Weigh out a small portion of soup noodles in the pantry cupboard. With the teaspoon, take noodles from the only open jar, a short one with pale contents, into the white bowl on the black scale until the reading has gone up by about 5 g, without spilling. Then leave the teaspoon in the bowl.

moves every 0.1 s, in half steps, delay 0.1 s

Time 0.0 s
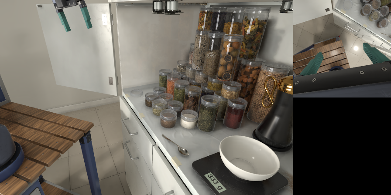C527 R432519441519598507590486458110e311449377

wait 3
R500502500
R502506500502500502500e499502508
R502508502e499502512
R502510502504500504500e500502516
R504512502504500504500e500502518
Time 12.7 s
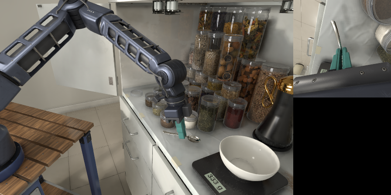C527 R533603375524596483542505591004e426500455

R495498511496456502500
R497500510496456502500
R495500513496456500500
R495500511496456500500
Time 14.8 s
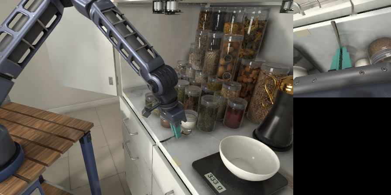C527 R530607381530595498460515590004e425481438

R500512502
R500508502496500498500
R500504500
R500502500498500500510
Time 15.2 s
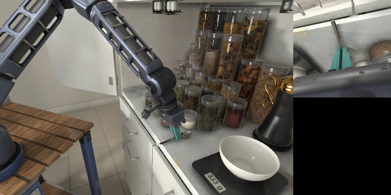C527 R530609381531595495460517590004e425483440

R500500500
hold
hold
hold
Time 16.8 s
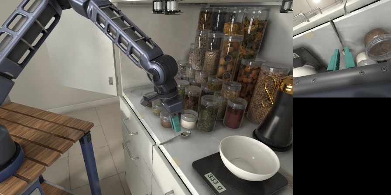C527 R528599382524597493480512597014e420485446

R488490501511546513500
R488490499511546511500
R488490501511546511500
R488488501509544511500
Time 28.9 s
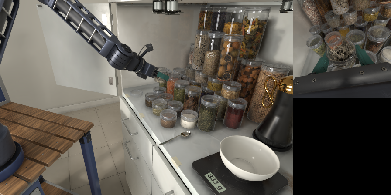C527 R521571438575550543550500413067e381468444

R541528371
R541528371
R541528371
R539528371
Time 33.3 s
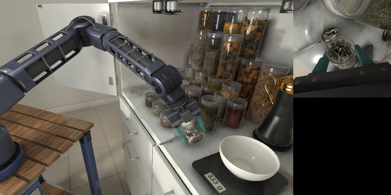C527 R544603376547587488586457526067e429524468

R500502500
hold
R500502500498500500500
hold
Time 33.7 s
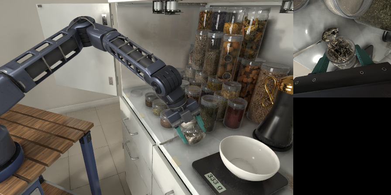C527 R544603376547587487586457528067e428525468

R500500500496500500500
R498498500496500498500e494494501
Re492482497
R498498500498500498500e493470491
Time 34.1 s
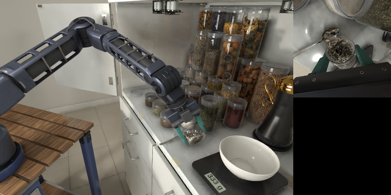C527 R544603376548587485586458529067e428524469

R500500500498500498500e495470488
Re495478492
R500500500498500498500
hold
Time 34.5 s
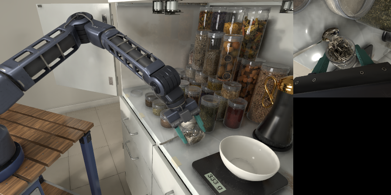C527 R544603376548586484586457529067e427520467

R500500502498500500500
hold
hold
hold
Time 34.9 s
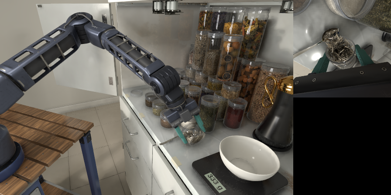C527 R544603376548586484586457529067e426521468

hold
hold
hold
hold
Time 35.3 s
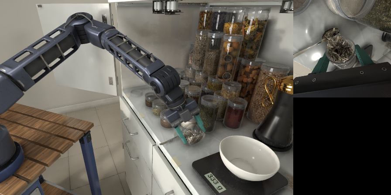C527 R544603376548586484586458529067e426521468

hold
hold
hold
hold
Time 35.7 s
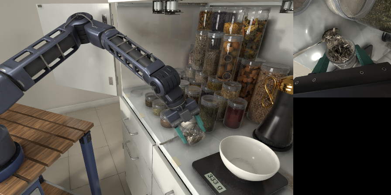C527 R544603376548586484586458529067e426521468

hold
hold
hold
hold
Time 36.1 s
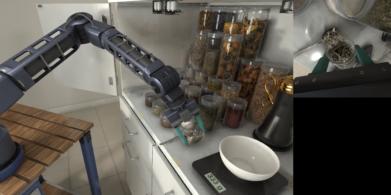C527 R544603376548586484586458529067e426521468

hold
hold
hold
hold
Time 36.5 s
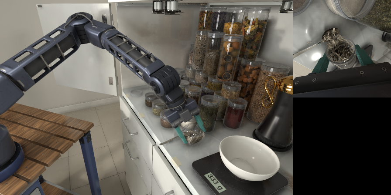C527 R544603376548586484586458529067e426521468

hold
R500500498500500498500
hold
hold
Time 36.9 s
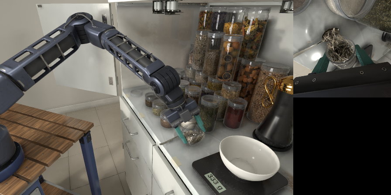C527 R544603376549586484585457529067e426521468

R500498500498500500500
hold
hold
R500500500
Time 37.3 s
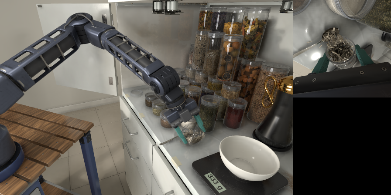C527 R544603376549586483585457530067e426521468

hold
R500500500500500498500
hold
hold
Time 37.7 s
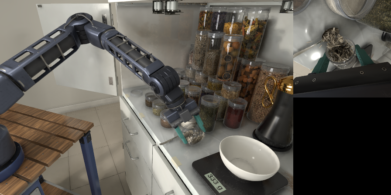C527 R544603376549585483585457530067e426521468

hold
hold
hold
hold
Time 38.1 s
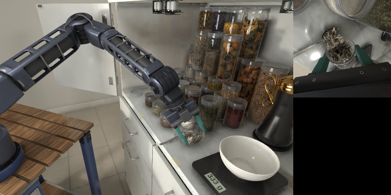C527 R544603376550585483585457530067e426521468

hold
hold
hold
hold
hold
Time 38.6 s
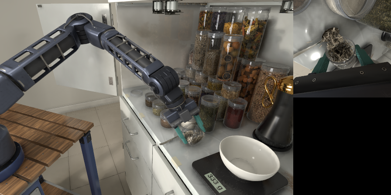C527 R544603376549585483585457530067e426521468

R500500500500500502500
R500500500504500502500
R500498500509500505500
R500496500513500507500
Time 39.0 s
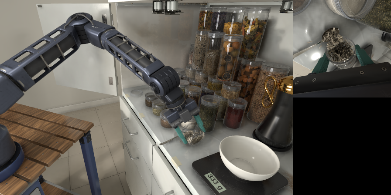C527 R544603376548586484586457529067e427520467

R500496500517500508500
R498496500523500508500
R498496500531502507500
R498496498539504506500
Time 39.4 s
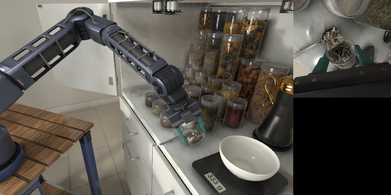C527 R544603376544590495588458523067e431513461

R496496500545506505500
R496496500545508504500
R496494500544512500500
R494492499542516496500
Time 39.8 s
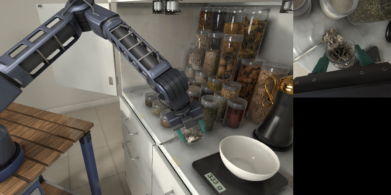C527 R543602376543589517589456508067e437502449

R494492499542520494500
R494492499540520494500
R494494499540522494500
R494496501540520494500
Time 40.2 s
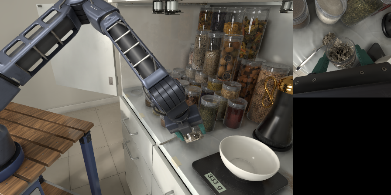C527 R542601376549581532587454486067e440495440

R496496498540522494500
R498498496538524496500
R501500492536526498500
R503502488534528501500
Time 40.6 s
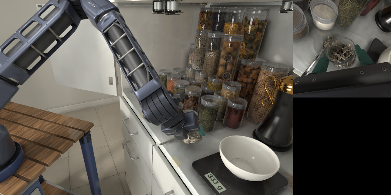C527 R542601375556571542583457463067e443490432

R505506485534530503500
R507506485535530505500
R507506485535530505500
R507504485533530505500e518498476
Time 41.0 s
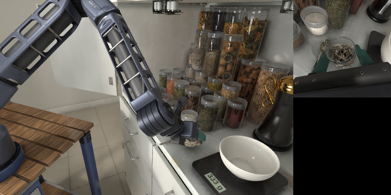C527 R543602373562564546575469441067e446489426

R507504487533530505500e518512494
R507504489533530505500e517526510
R509504489532530503500e517524508
R509504489532530503500e515526511
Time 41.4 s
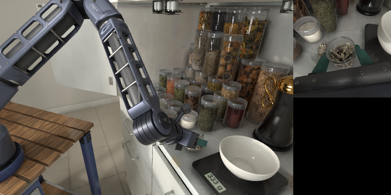C527 R544603371569556546563484424067e449492425

R507508491530528503500e516532516
R505514493526524503500e516528515
R504514496516516502500
R504512498
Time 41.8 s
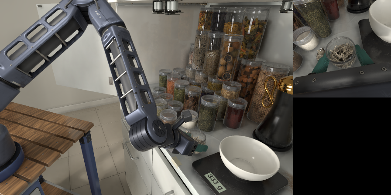C527 R545604369574551544552498415067e451495427

R502506500502502500500
R500504500500500500512
hold
R500500500
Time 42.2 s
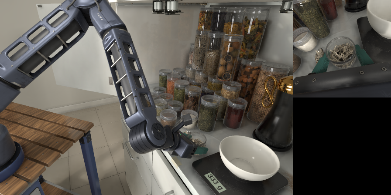C527 R546605369575550543550499414067e452497427

R500500500500500500500
hold
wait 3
R489490493
R475480487
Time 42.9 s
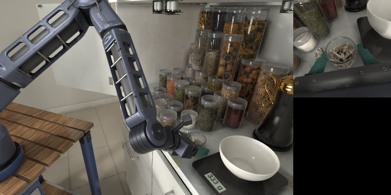C527 R545606369575550543550499414079e452497427

R449462471
R430452467500500500477
R423464492500504502500
R431486529498508504460
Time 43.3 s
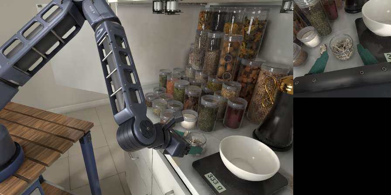C527 R535598364575550543550499413079e447489425

R445514570497510506460
R456530585497512506460
R469544573499510506479
R481546548
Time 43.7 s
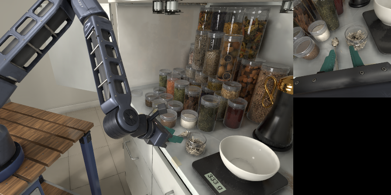C527 R526602377576554537544500410039e435487435

R492540523500504502500
R497528510
hold
hold
